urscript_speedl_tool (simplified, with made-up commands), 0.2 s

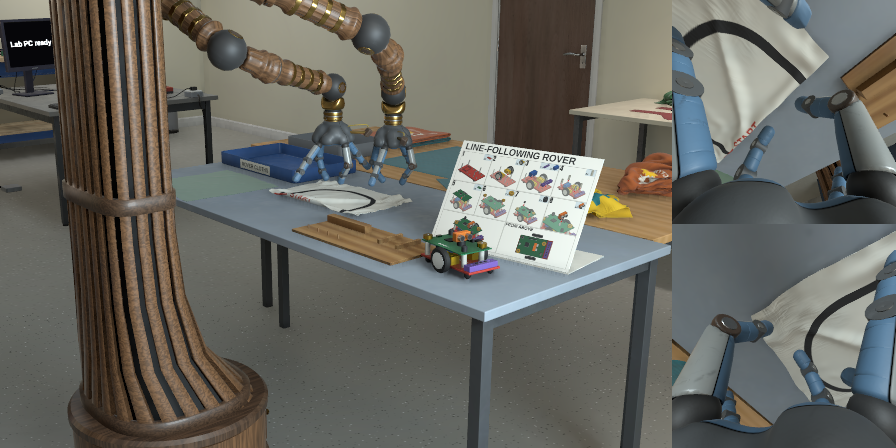R 179 609 2727, 0 100 0, -86 0 51, 50, tips 0 -34 179, 144 0 159, 0 35 179, -146 0 158. L -13 580 2628, -1 100 0, 64 1 -77, 51, tips 0 35 179, 144 0 160, 0 -35 179, -146 0 158. Base. Camera 1467, 0 27 96, 100 1 0

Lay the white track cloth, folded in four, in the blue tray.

right: speedl(in_tool([0.003, 0.007, 0.001, 0.00, 0.00, 0.00]), a=5)
right: rq_move(190)
right: set_thumb([0.000, 0.000, 0.000])
right: set_index([0.000, 0.000, 0.000])
right: set_middle([0.000, 0.000, 0.000])
right: set_ring([0.000, 0.000, 0.000])
left: speedl(in_tool([-0.013, 0.155, 0.058, 0.00, 0.00, 0.00]), a=5)
left: rq_move(189)
left: set_thumb([0.000, 0.000, 0.000])
left: set_index([0.000, 0.000, 0.000])
left: set_middle([0.000, 0.000, 0.000])
left: set_ring([0.000, 0.000, 0.000])
set_base([0.000, 0.000, 0.00])
